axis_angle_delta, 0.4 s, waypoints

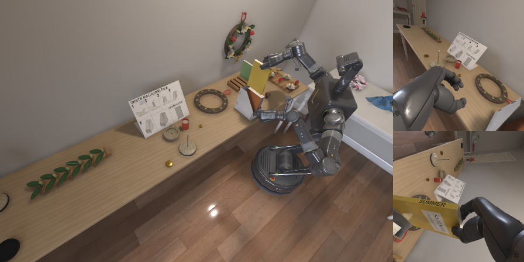R 502 -51 1265, 56 -45 -69, 63 78 0, 10, tips 16 34 124, 23 59 125, 7 59 125, -10 43 56, -22 42 51. L 471 232 1116, 37 -70 -62, -88 -47 0, 24, tips 15 -27 124, 24 -66 126, 7 -67 126, -10 -40 66, -21 -39 59. Base. Camera 670 1165 1961, 13 -61 -78, -96 -26 4

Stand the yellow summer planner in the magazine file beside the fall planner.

right position: 0.6 -0.3 -14.0; rotation: -0.50 0.47 0.73 4.1; gripper: 0.0; thumb: 0.2 2.7 -1.2; index: -0.3 -1.4 -0.6; middle: -0.2 -1.4 -0.7; ring: 0.0 0.0 0.0; little: 0.0 0.0 0.0
left position: 0.0 0.0 0.0; gripper: 2.5; thumb: 0.0 0.0 0.0; index: -0.1 0.0 0.0; middle: 0.0 0.0 0.0; ring: 0.0 0.0 0.0; little: 0.0 0.0 0.0
base: 0.0 0.0 0.0
